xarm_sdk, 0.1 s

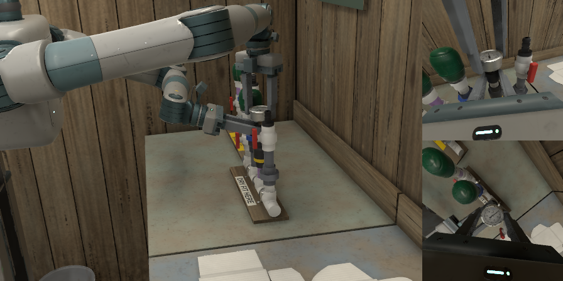R 670 2 271, 0 0 -100, 60 -80 0, 70. L 674 4 217, 94 -17 -29, -18 -98 1, 34. Base. Camera 375 -1248 682, 11 93 -36, 99 -14 -6
right.set_servo_cartesian([670.0, 2.5, 271.3, 180.0, -0.2, 36.6])
right.set_gripper_position(468)
left.set_servo_cartesian([674.2, 4.0, 217.1, 178.7, -73.0, -8.9])
left.set_gripper_position(224)
base.move(0.0, 0.0, 0.0)

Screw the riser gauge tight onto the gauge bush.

right.set_servo_cartesian([670.1, 2.6, 271.5, 179.9, -0.2, 36.5])
left.set_servo_cartesian([674.1, 4.2, 217.2, 178.7, -73.0, -8.8])
left.set_gripper_position(1)
